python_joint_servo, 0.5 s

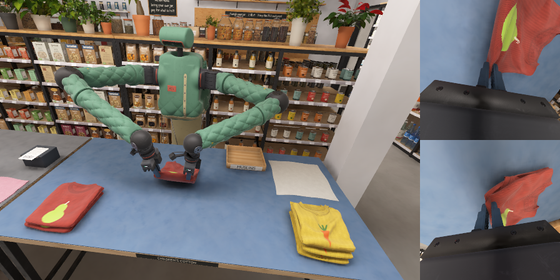R joints 100 24 -115 95 -68 60 -28, 768 36 85, -15 23 -96, -99 0 16, 8. L joints 91 44 -103 100 100 -77 -36, 767 186 85, -15 -13 -98, -99 0 15, 7. Torso joints 653. Base. Camera 1506 323 711, -87 -5 -49, -9 100 5
right.servo_j([1.741, 0.413, -2.008, 1.650, -1.180, 1.049, -0.488])
right.gripper.move(0.008)
left.servo_j([1.595, 0.775, -1.798, 1.751, 1.745, -1.337, -0.626])
left.gripper.move(0.007)
torso.move(0.653)
base.move(0.000, 0.000, 0.000)

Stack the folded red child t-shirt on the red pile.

right.servo_j([1.786, 0.456, -1.959, 1.648, -1.084, 1.169, -0.536])
right.gripper.move(0.007)
left.servo_j([1.649, 0.740, -1.762, 1.730, 1.853, -1.432, -0.600])
left.gripper.move(0.004)
torso.move(0.655)
